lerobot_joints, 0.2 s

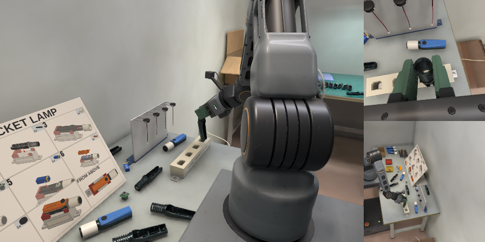R joints 70 32 121 -86 -47 30, 341 -380 176, 81 -10 -58, -7 -100 7, 25. Torso joints 577. Base. Camera 47 375 490, 41 -82 -40, -90 -44 0
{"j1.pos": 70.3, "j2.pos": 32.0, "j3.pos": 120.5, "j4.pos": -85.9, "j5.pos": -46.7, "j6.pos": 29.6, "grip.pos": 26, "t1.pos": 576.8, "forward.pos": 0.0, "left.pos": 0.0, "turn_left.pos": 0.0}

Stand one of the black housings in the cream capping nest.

{"j1.pos": 73.9, "j2.pos": 39.4, "j3.pos": 112.6, "j4.pos": -88.5, "j5.pos": -56.3, "j6.pos": 30.7, "grip.pos": 21, "t1.pos": 576.8, "forward.pos": 0.0, "left.pos": 0.0, "turn_left.pos": 0.0}
